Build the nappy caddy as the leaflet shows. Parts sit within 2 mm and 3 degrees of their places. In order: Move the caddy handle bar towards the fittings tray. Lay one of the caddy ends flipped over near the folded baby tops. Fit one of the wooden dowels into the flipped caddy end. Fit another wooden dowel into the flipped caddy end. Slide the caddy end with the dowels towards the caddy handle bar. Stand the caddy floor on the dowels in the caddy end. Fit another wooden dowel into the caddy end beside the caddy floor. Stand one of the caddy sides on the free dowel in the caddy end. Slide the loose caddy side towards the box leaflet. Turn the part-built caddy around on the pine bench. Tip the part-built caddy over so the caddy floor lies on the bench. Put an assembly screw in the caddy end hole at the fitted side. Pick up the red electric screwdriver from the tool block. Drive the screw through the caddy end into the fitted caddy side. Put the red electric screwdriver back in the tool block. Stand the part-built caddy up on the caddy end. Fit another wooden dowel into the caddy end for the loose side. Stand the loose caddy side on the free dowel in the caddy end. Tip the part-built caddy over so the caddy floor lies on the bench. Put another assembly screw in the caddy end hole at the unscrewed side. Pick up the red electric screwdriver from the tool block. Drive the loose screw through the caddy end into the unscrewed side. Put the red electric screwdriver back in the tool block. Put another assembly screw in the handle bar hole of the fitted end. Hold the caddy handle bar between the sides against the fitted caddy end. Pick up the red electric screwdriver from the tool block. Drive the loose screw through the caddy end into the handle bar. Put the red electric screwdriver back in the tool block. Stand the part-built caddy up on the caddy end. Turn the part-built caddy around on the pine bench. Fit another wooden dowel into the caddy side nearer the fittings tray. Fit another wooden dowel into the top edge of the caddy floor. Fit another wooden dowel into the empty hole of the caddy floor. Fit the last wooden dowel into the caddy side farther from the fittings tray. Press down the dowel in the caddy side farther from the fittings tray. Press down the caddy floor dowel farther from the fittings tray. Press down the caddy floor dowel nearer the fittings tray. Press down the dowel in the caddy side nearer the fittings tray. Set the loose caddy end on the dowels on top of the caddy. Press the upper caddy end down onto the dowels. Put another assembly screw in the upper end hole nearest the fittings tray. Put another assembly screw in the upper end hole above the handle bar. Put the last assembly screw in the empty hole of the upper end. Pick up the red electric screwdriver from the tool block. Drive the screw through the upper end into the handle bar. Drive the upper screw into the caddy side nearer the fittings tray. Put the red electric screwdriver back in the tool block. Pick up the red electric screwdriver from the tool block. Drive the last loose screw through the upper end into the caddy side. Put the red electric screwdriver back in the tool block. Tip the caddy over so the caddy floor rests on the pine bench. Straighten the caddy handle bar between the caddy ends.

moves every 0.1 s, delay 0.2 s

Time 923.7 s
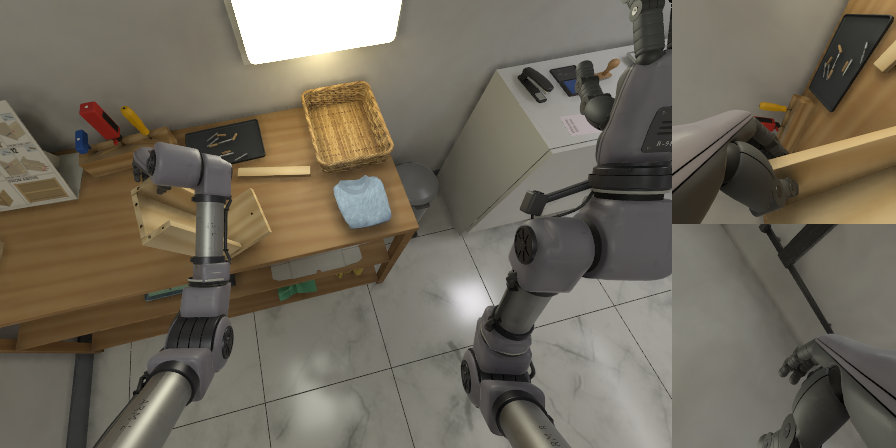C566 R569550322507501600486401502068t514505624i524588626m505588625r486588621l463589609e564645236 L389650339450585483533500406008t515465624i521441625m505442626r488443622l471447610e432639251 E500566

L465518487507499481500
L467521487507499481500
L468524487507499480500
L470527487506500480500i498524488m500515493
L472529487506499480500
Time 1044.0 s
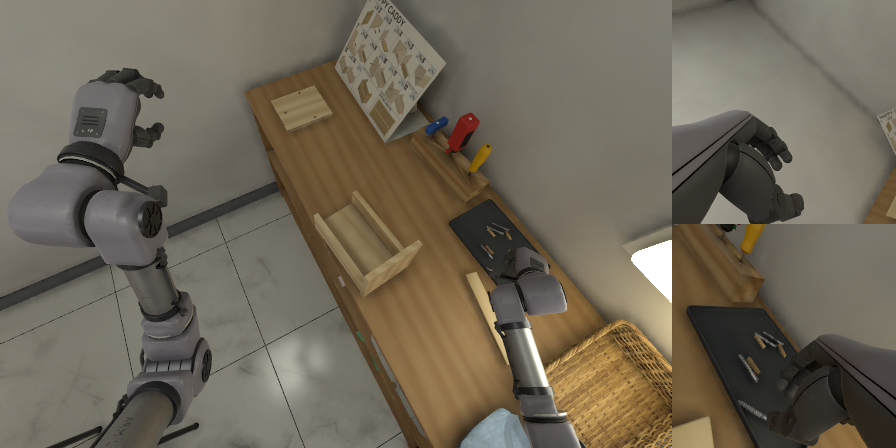C566 R613698299504600506556493583024t515527624i522566625m505566625r489540566l473538560e584647195 L424590339497567574490573433037t515479624i523428625m505428625r487428621l467427609e427643243 E500566

R500508500
hold
hold
hold
hold
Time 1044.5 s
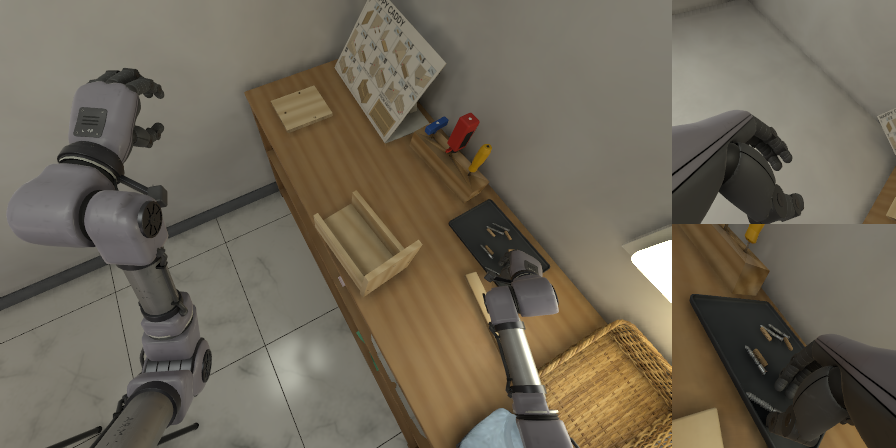C566 R613703299504600506555493583024t515527624i522566625m505566625r489540566l473538560e583648196 L424590339497567574490573433037t515479624i523428625m505428625r487428621l467427609e427643243 E500566

hold
Rt500501500
hold
R500500499
R501500501500498500500
R503500505500496500500
R505499508500492500500
R504500510500488500500
R503500510500486500500
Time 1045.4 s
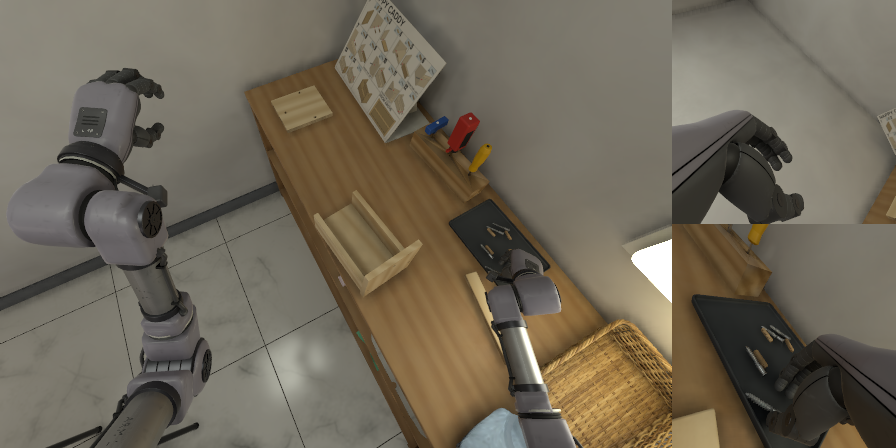C566 R614702301503600506551493586023t515527624i522566625m505566625r489540566l473538560e585647197 L424590339497567574490573433037t515479624i523428625m505428625r487428621l467427609e427643243 E500566

R502500510500486500500
R501498507500489500500
R500494502
R499486498
R499477498
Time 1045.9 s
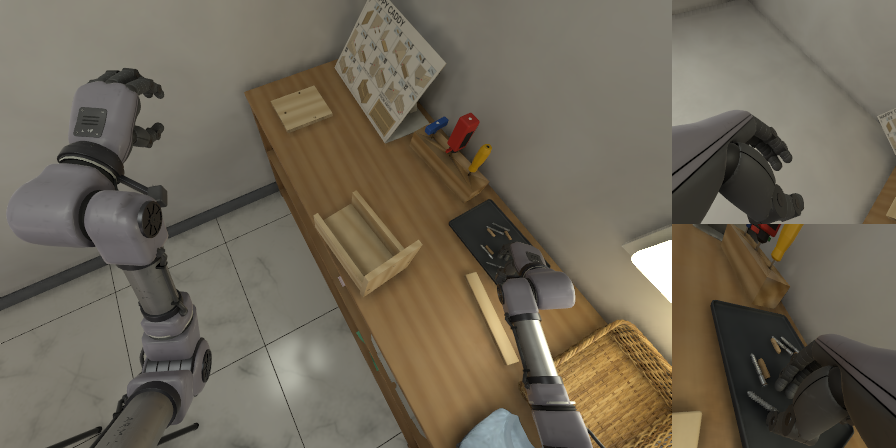C566 R615701305502600506533493594023t515528624i522566625m505566625r489540566l473538560e589645199 L424590339497567574490573433037t515479624i523428625m505428625r487428621l467427609e427643243 E500566

R500477499
R500486500
hold
hold
hold
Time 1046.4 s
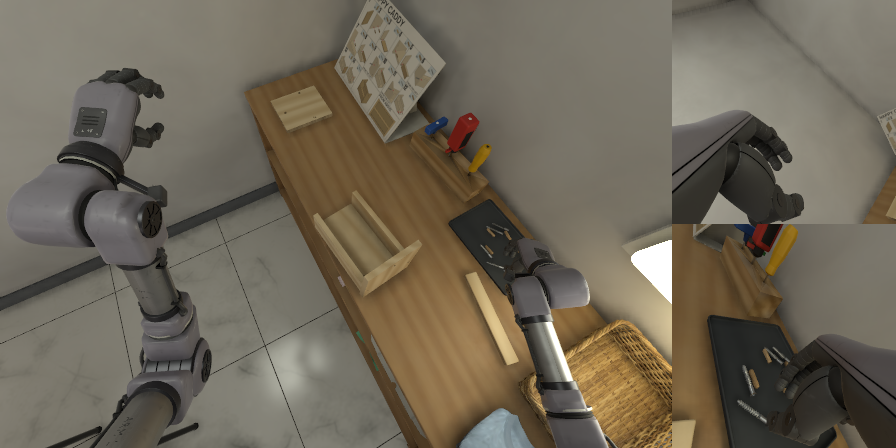C566 R615694304502600506533493594023t515528624i522566625m505566625r489540566l473538560e593643197 L424590338497567574490573433037t515479624i523428625m505428625r487428621l467427609e427643243 E500566

hold
hold
hold
R493495501502498501500 L500507502498506502500
R484488501503496501500 L500515503495512505500
R473481500504495501500 L498522501492517508500
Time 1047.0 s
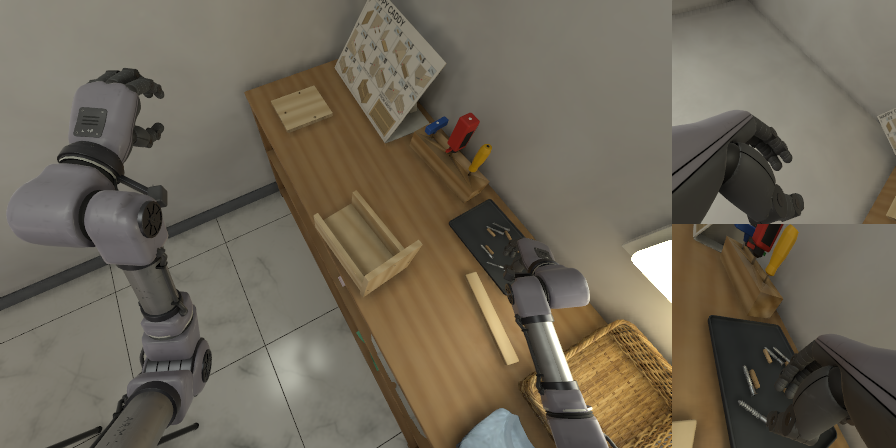C566 R615694304502600506533493594023t515528624i522566625m505566625r489540566l473538560e593643197 L424590339498567574490573433037t515479624i523428625m505428625r487428621l467427609e425643243 E500566

R467477500505494502500 L499525498491520509500
R466474501506493502500 L499527496491521508500
R465473501506493503500 L500528494491522508500
R464473501506493503500 L500528490491523509500
R464473501506493503500 L500529487490524510500
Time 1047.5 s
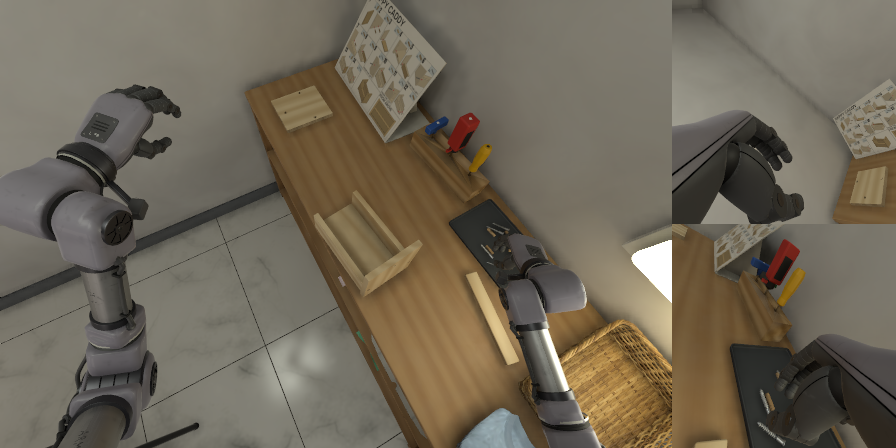C566 R600683305499599515523485596023t515528624i522566625m505566625r489540566l473538560e590644192 L424603338509577563459560432037t515479624i523428625m505428625r487428621l467427609e398637235 E500566

R464472502506493502500 L500531483489525510500
R465473502506493502500 L500532479489527510500
R465473502506493502500 L500533473488528511500
R465473501506493503500 L501535468488528512500
R464472501506493503500 L502536464488529512500
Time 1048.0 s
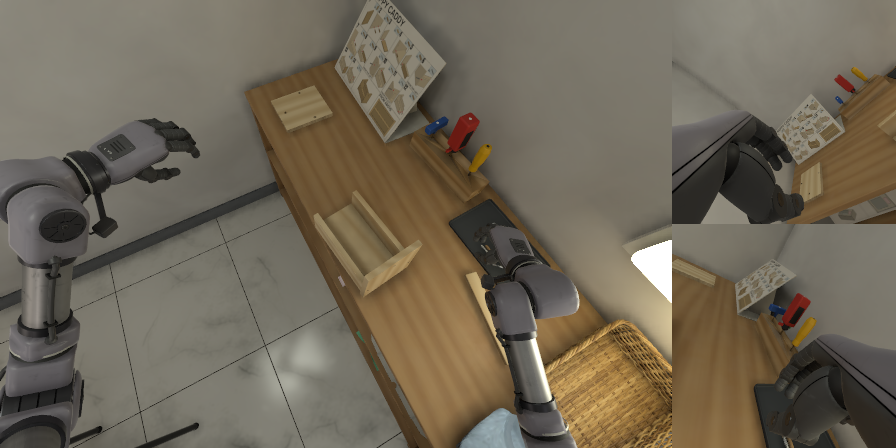C566 R582669306493596525512476596023t515528624i522566625m505566625r489540566l473538560e580649192 L425618329517589543423539449037t515479624i523428625m505428625r487428621l467427609e382626230 E500566

R465473501506493502500 L502535460488529511500
R466475501506493502500 L502535455487529511500
R469476501505493502500 L502535452487528512500
R473479501504494502500 L503534450488526511500
R477482501504495502500 L503529453490523510500
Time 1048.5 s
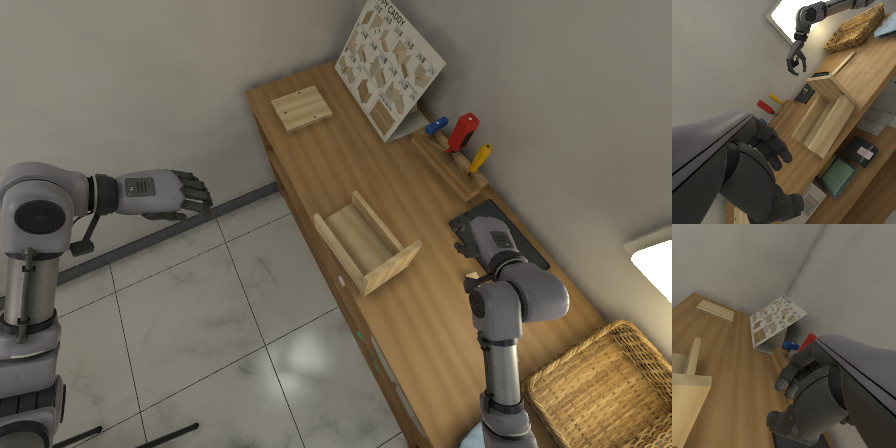C566 R564655308486593534502466594023t515528624i522566625m505566625r489540566l473538560e562653196 L425636308512598516402514488037t515479624i523428625m505428625r487428621l467427609e382627229 E500566

R482487501503497502500 L502522461492518508500
R487490500502498501500 L501516471494513505500
R493494500501498500500 L501508484496507503500
R497497500501499500500 L500503494498503501500
hold
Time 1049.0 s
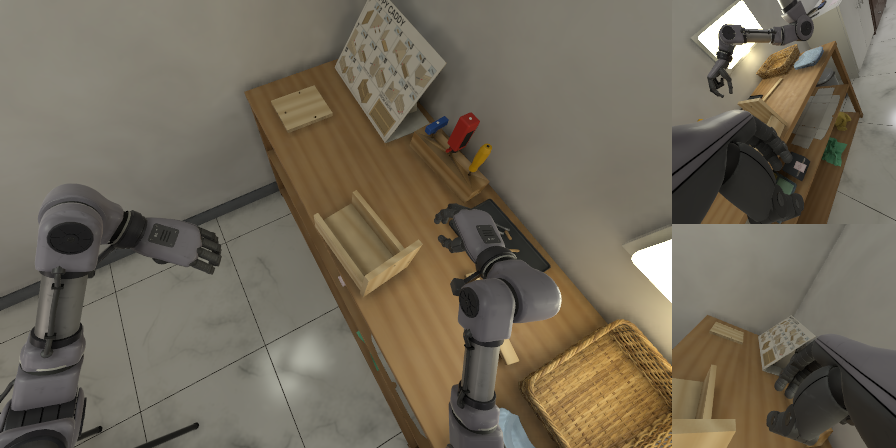C566 R554647308482591538496461592023t515528624i522566625m505566625r489540566l473538560e551654199 L425648288501600501402501519037t515479624i523428625m505428625r487428621l467427609e385632224 E500566

hold
hold
B501500497
B501501490
B502502482
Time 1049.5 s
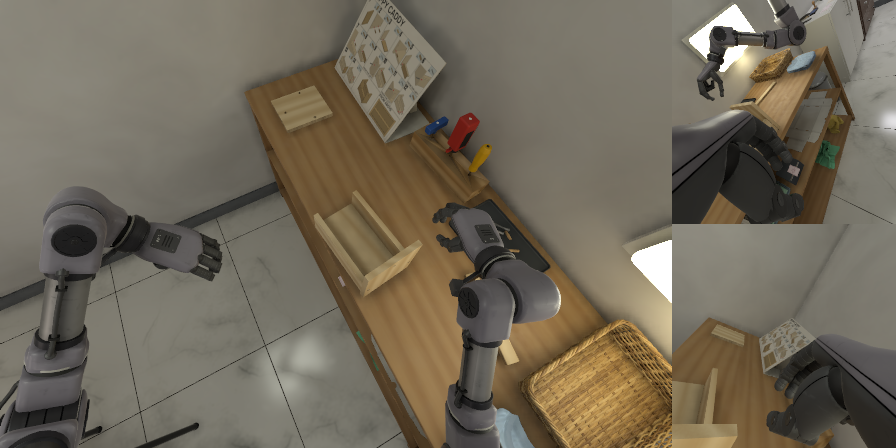C566 R554647308482590539496460592023t515528624i522566625m505566625r489540566l473538560e551654199 L425649288500600500402500520037t515479624i523428625m505428625r487428621l467427609e386632224 E500566

B503503474
B504504466
R500500501 B504504459
B505505452
B505505447
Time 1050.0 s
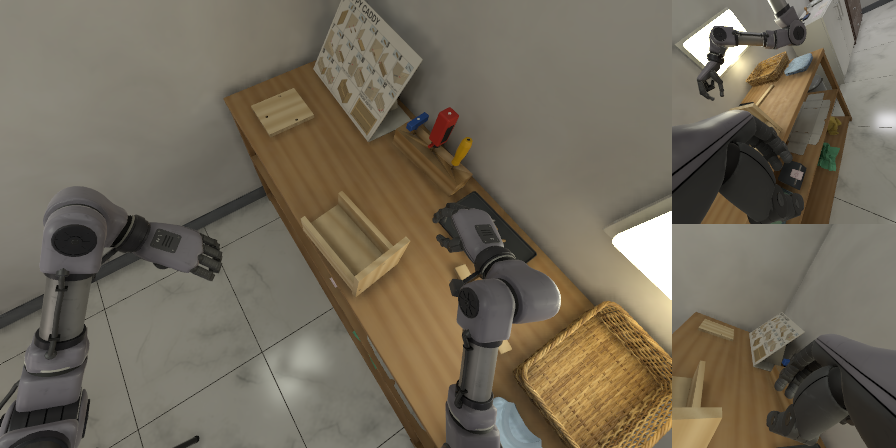C566 R554647308482590539496460592023t515528624i522566625m505566625r489540566l473538560e551654199 L425649288500600500402500520037t515479624i523428625m505428625r487428621l467427609e386632224 E500566

B506506440
B507507434
B508507428
B508507425
B508508421
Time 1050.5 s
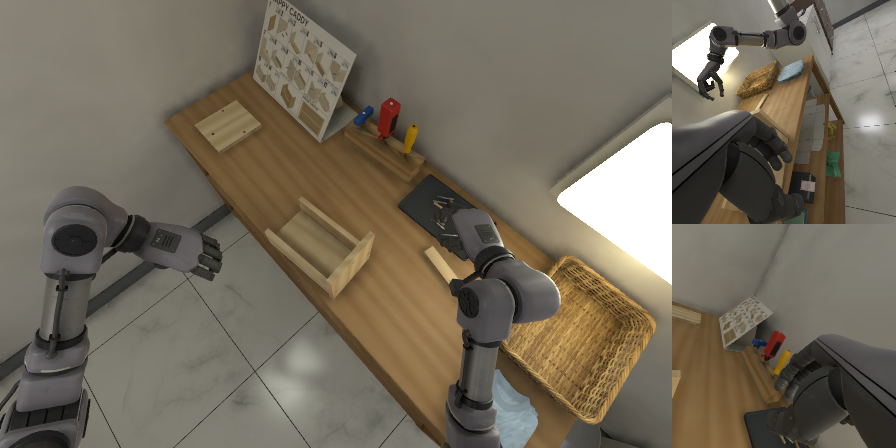C566 R553647308481590539496460592023t515528624i522566625m505566625r489540566l473538560e551654199 L425649288500600500402500520037t515479624i523428625m505428625r487428621l467427609e386632224 E500566

B509508418
B509509415
B509509412
B509509411
L500500499 B510508411
